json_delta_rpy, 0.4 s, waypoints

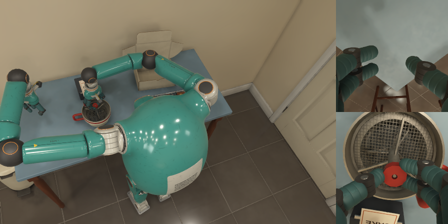R 356 182 946, -1 0 -100, -15 99 0, 16, tips 0 -16 144, 12 16 145, -12 18 146. L 373 448 1055, 2 2 -100, -84 -53 -3, 32, tips 0 25 146, 12 -24 147, -12 -24 147. Base. Camera -441 361 2129, 42 -35 -84, -51 -85 11

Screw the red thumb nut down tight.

{"right": {"position": {"x": -1.0, "y": 0.4, "z": -6.1}, "rotation": {"roll": -0.6, "pitch": 0.1, "yaw": -50.9}, "grip": 0.01, "thumb": {"thumb_x": 0.0, "thumb_y": 19.7, "thumb_z": -9.4}, "index": {"index_x": 0.0, "index_y": -14.9, "index_z": -5.6}, "middle": {"middle_x": 0.0, "middle_y": -16.7, "middle_z": -5.8}}, "left": {"position": {"x": 0.9, "y": 0.5, "z": -0.5}, "rotation": {"roll": 0.0, "pitch": 0.1, "yaw": 0.0}, "thumb": {"thumb_x": 0.0, "thumb_y": 0.2, "thumb_z": 0.0}, "index": {"index_x": 0.0, "index_y": -0.1, "index_z": -0.1}, "middle": {"middle_x": 0.0, "middle_y": -0.1, "middle_z": -0.1}}, "base": {"forward": 0.0, "left": -0.2, "turn_left": 0.0}}
